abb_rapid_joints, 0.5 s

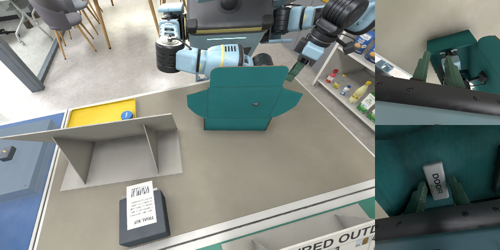R joints 132 0 -97 87 -80 84 -93, 455 84 21, 0 0 -100, -2 -100 0, 42. L joints 152 54 -94 114 -59 88 -58, 436 200 181, -1 -26 -97, 87 -48 12, 29. Torso joints 325. Base. Camera 970 -117 587, -62 -8 -78, -4 100 -7
T_ROB_R: MoveAbsJ [131.7,-0.4,-96.8,86.9,-80.2,83.7,-92.8], vmax, fine, tool0;
T_ROB_R: g_MoveTo 41.7;
T_ROB_L: MoveAbsJ [151.8,54.0,-94.2,113.8,-58.6,87.9,-57.8], vmax, fine, tool0;
T_ROB_L: g_MoveTo 28.5;
Set_torso [325.1];
Set_base [0.0,0.0,0.0];

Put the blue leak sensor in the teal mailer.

T_ROB_R: MoveAbsJ [133.9,-0.4,-96.2,86.5,-77.9,84.5,-93.4], vmax, fine, tool0;
T_ROB_L: MoveAbsJ [151.6,54.0,-94.3,113.9,-58.8,87.8,-57.9], vmax, fine, tool0;
Set_torso [326.5];
Set_base [-0.2,0.1,0.0];
